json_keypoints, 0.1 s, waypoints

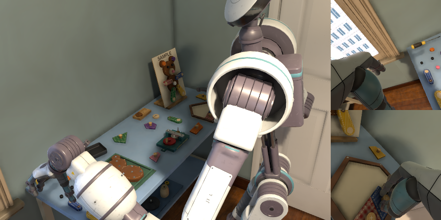R 297 -683 35, -3 1 -100, 10 -99 -1, 10, tips 22 42 153, 33 71 155, 9 73 154. L 624 397 241, 0 0 -100, -100 0 0, 119, tips 21 13 152, 30 -130 154, 6 -130 154. Base. Camera -65 1046 1045, 32 -81 -50, -94 -34 -4
{"right": {"points": [301.5, -684.2, 154.7, 295.9, -668.6, 34.9, 298.9, -698.2, 34.6], "thumb": [21.6, 41.7, 152.6], "index": [33.3, 71.1, 154.6], "middle": [9.3, 72.7, 154.2]}, "left": {"points": [624.2, 396.8, 360.8, 554.6, 396.8, 240.8, 693.6, 396.8, 240.7], "thumb": [21.4, 13.5, 151.9], "index": [30.0, -129.6, 153.6], "middle": [5.8, -130.1, 154.5]}, "base": [0.0, 0.0, 0.000]}

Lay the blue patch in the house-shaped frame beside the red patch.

{"right": {"points": [300.6, -684.5, 153.6, 295.6, -666.3, 33.9, 298.9, -700.4, 33.4], "thumb": [21.7, 39.1, 152.8], "index": [33.6, 73.3, 154.5], "middle": [9.3, 75.1, 154.5]}, "left": {"points": [624.3, 396.7, 360.7, 554.7, 396.7, 240.8, 693.7, 396.7, 240.7]}, "base": [0.0, 0.4, 0.000]}
